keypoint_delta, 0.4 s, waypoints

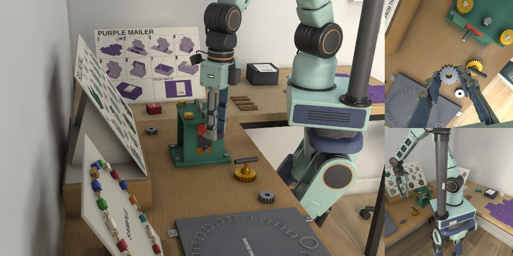R 73 467 1049, -1 100 -1, 49 1 87, 38. Base. Camera 633, 1 41 91, 100 -3 0

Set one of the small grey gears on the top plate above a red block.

R481457580530500531473499471
